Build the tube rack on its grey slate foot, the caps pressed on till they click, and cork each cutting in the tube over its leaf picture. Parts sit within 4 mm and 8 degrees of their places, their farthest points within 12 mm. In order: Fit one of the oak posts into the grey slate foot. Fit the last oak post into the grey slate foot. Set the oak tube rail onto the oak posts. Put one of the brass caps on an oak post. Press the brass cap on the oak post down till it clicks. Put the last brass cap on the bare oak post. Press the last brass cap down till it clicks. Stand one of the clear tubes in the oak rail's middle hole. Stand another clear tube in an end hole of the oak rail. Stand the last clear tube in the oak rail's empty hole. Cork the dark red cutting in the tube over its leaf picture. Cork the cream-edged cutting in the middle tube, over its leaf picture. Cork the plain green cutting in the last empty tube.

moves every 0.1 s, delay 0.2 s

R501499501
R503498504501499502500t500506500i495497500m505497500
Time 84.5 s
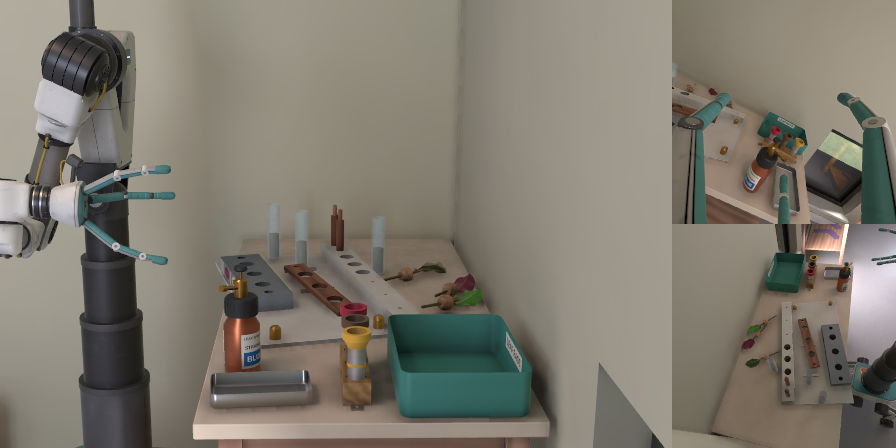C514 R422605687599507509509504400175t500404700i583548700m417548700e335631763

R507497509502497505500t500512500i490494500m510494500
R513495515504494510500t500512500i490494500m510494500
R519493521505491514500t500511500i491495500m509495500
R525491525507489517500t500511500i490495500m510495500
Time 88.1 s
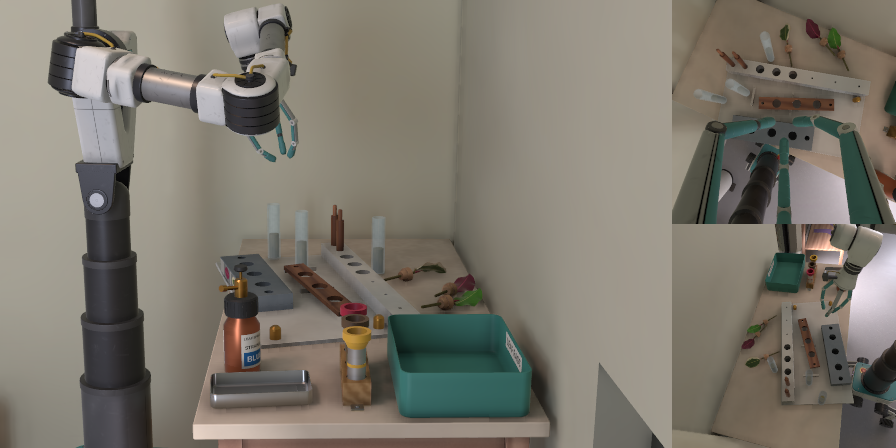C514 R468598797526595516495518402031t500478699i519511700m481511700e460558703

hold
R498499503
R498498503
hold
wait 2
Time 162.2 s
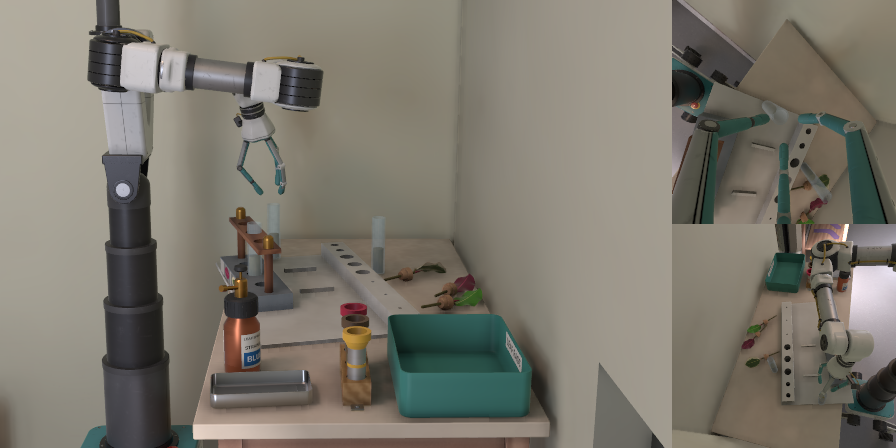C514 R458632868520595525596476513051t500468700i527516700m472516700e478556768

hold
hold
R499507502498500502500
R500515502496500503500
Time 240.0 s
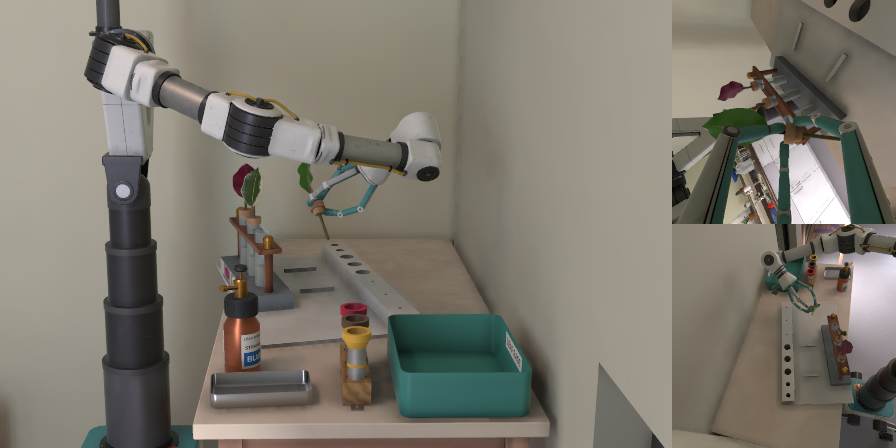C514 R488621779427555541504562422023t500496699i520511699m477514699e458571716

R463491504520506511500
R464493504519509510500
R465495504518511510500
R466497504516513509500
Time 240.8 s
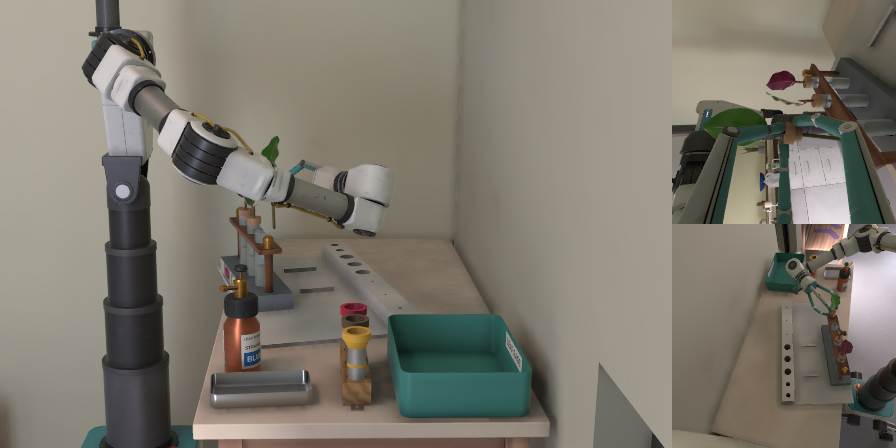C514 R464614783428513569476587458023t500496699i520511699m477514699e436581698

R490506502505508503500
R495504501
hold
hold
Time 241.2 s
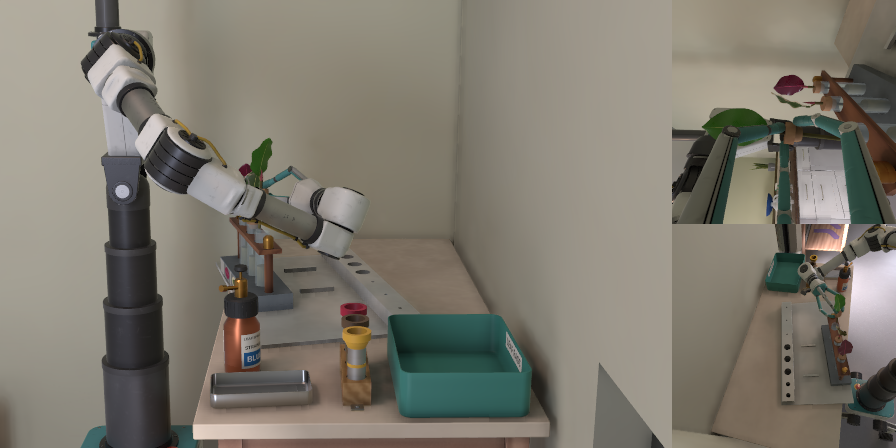C514 R459615783438501579464589471023t500496699i520511699m477514699e426583692

hold
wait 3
R500500502
Rt500505498i493498498m509493498
hold
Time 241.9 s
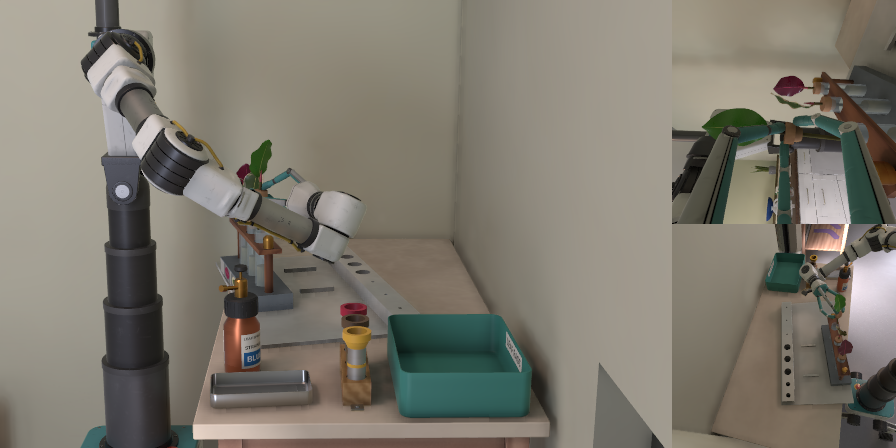C514 R459616784439500579464589472023t500496699i520511699m477514699e425583692

hold
hold
R499499501501500498500
R499499502503500497500m511495497
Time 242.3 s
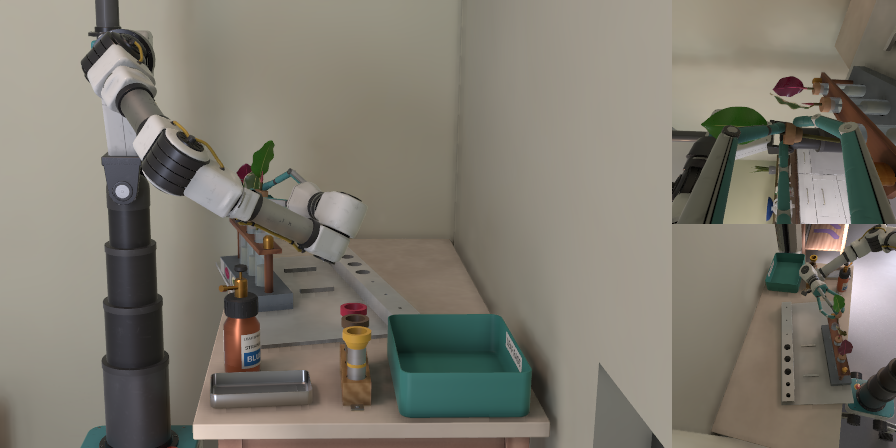C514 R459616784439500579464589472023t500496699i520511699m476513700e426584692

R499500502504500496500
R499500502504500496500
R499501502503500496500
R499504502503500496500
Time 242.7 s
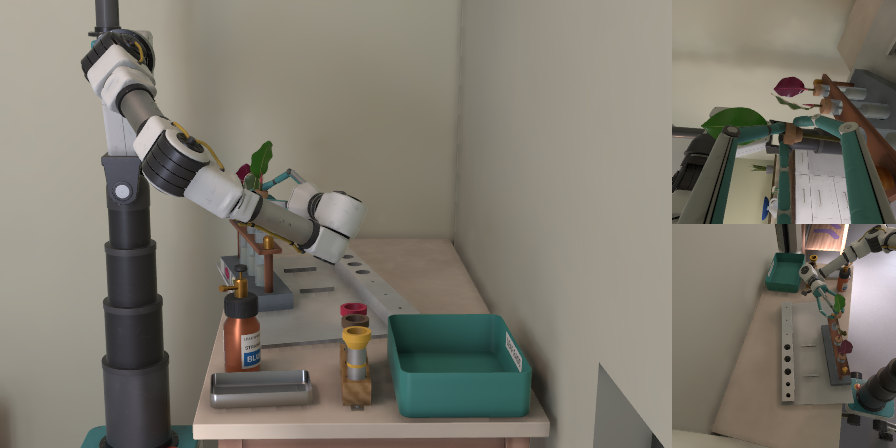C514 R459616784439499579467591475023t500497699i520511699m476514700e426584693

R499512502
R499520502e504507506
R499526501
R499528501i494496498
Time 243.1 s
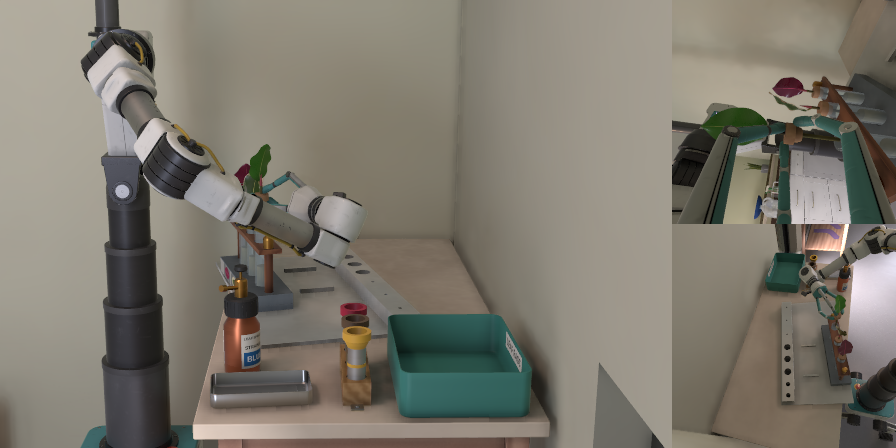C514 R459619784439499579470593478023t500497699i520511699m476514700e426586693

R498528501
R498525501
R498519502
R499513501
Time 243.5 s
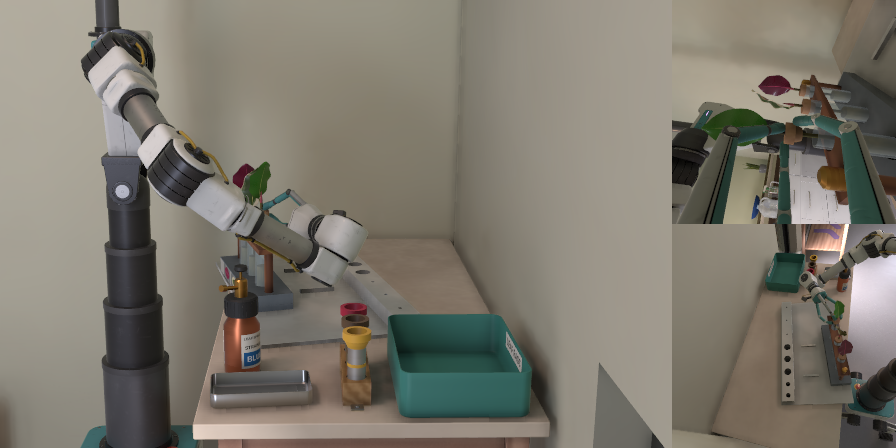C514 R459629784439499579470593478023t500496699i520510699m477514700e427589696

R499508502
R499506501
Ri493498498
hold
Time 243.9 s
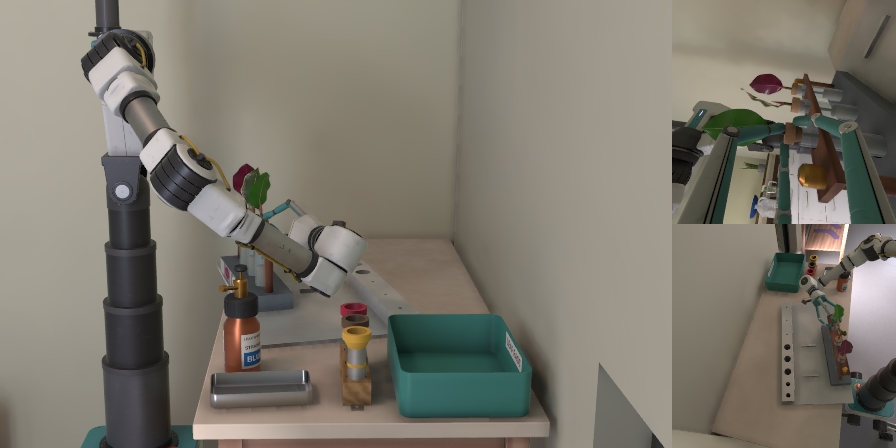C514 R459634784439499579470593478023t500496699i520510698m477514700e428592699

Ri494499499m511496497
hold
R499500501
Rt500504498i496499499m508497498
R499499501t500502500i499500500m503499500
R499497501t500499500i501500500m499500500
Rt500499500i501501500m499501500
Rt500498500i502501500m499501500
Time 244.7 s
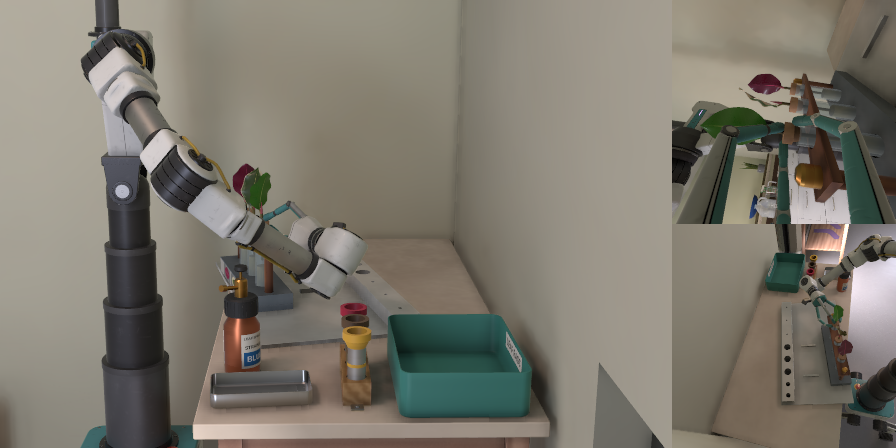C514 R459634784439499579470593478024t500495699i520510698m476513700e428593699

Rt500497500i502502500m498501500
Rt500493500i505503500m496503500
Rt500482500i510507500m491505499
Rt500480501i508506501m493505500
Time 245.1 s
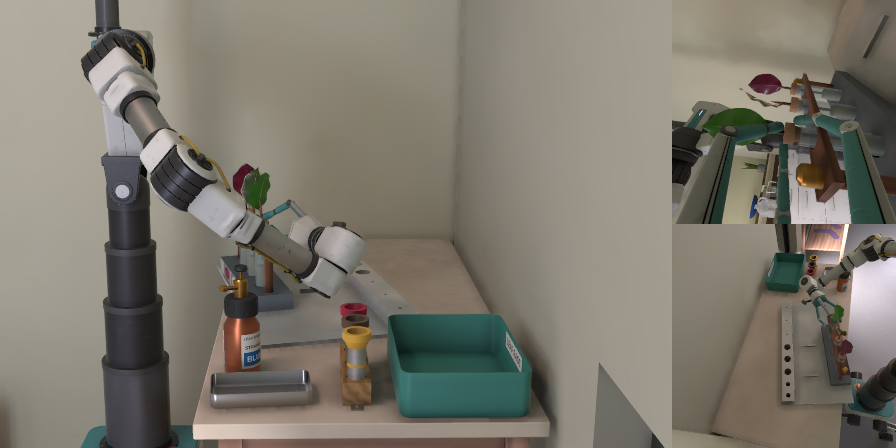C514 R459634784439499579470593478029t500492699i522511699m474514700e428592699

Ri504503501m497502500
Ri499500500m501500500
R500498501497499499500t500499500i497499500m503498500
R501497500493497497500i497498500m504498500
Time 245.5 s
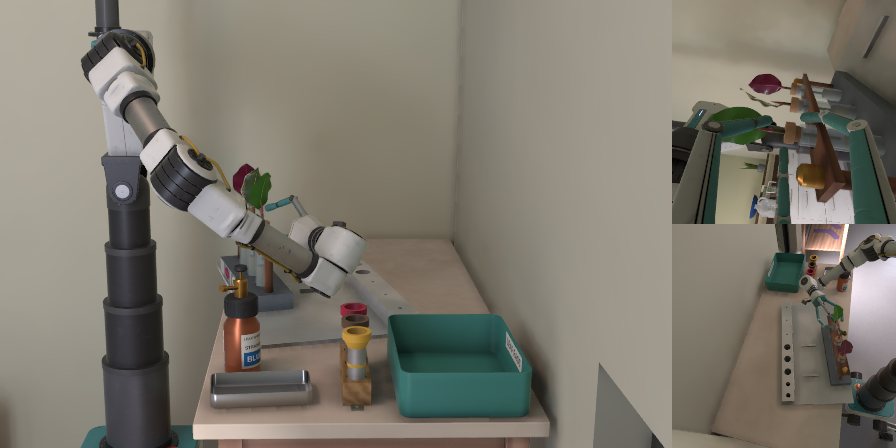C514 R459634784439499579470593478056t500472700i531518699m466519700e428592699

R503496499489494495500i496498500m504498500
R505497499485492493500m504498500
R506497500483491491500m504498500
R507496502482490490500
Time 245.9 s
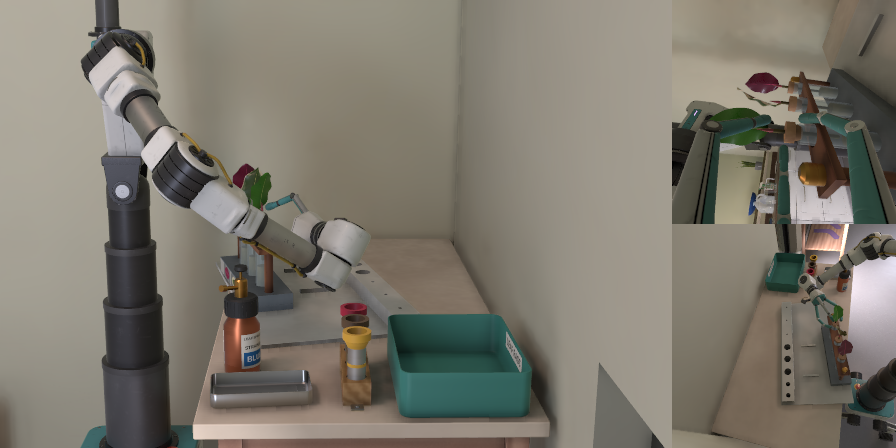C514 R460634784437506577473592472051t500471700i528516699m470517700e429590698

R507496503483490489500
R507496503483490489500
R507497503483490488500e519479504
R507497504484490487500
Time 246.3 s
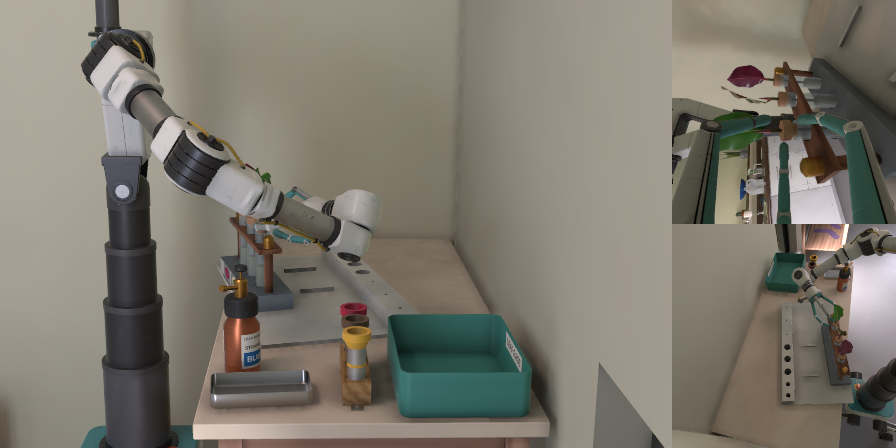C514 R462634783431528566488587451047t500471700i526515699m474515700e435584699

R507497505485489486500
R508497506485489486500
R508497506486490485500
R507497506486490485500
